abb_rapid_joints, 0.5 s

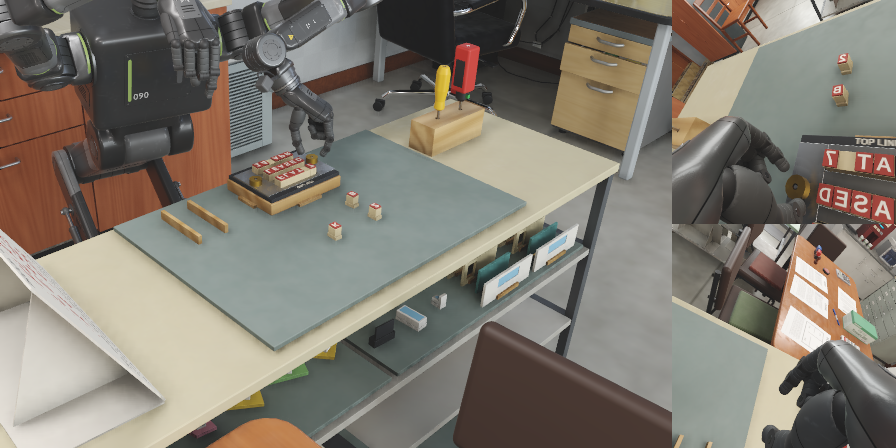R joints 140 23 -87 72 88 -92 49, 609 -103 322, 0 0 -100, 100 0 0, 21, tips 15 22 124, 15 72 126, 6 43 74, -10 40 66, -22 39 60. L joints 141 37 -117 125 83 -96 132, 471 197 76, 1 -1 -100, -63 -78 0, 18, tips 15 -24 124, 15 -70 125, 6 -43 74, -10 -41 66, -22 -39 59. Torso joints 125. Base. Camera 1717 -582 793, -71 48 -52, 54 84 4
T_ROB_R: MoveAbsJ [140.0,23.0,-86.9,72.1,87.6,-91.7,48.7], vmax, fine, tool0;
T_ROB_R: g_MoveTo 21.1;
T_ROB_R: Set_thumb [15.0,21.5,124.1];
T_ROB_R: Set_index [15.0,71.9,125.7];
T_ROB_R: Set_middle [6.1,43.4,74.3];
T_ROB_R: Set_ring [-9.5,40.3,66.1];
T_ROB_R: Set_little [-21.6,38.9,59.7];
T_ROB_L: MoveAbsJ [140.9,37.0,-116.6,125.0,83.4,-96.3,132.3], vmax, fine, tool0;
T_ROB_L: g_MoveTo 17.7;
T_ROB_L: Set_thumb [15.5,-24.0,124.2];
T_ROB_L: Set_index [15.4,-70.0,125.0];
T_ROB_L: Set_middle [6.2,-43.3,73.9];
T_ROB_L: Set_ring [-10.2,-40.5,66.0];
T_ROB_L: Set_little [-21.5,-39.5,59.3];
Set_torso [124.6];
Set_base [0.0,0.0,0.0];

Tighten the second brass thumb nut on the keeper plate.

T_ROB_R: MoveAbsJ [140.1,23.1,-86.8,72.2,87.7,-91.7,48.7], vmax, fine, tool0;
T_ROB_R: g_MoveTo 21.7;
T_ROB_R: Set_thumb [15.1,21.2,124.1];
T_ROB_R: Set_index [14.8,72.0,125.7];
T_ROB_R: Set_middle [5.7,43.8,73.6];
T_ROB_R: Set_little [-21.4,38.9,59.8];
T_ROB_L: MoveAbsJ [139.1,35.1,-117.3,123.9,84.2,-97.5,137.2], vmax, fine, tool0;
T_ROB_L: g_MoveTo 16.9;
T_ROB_L: Set_thumb [15.4,-25.4,124.2];
T_ROB_L: Set_index [15.3,-69.7,125.0];
T_ROB_L: Set_middle [6.1,-43.5,74.1];
T_ROB_L: Set_little [-20.8,-39.4,58.7];
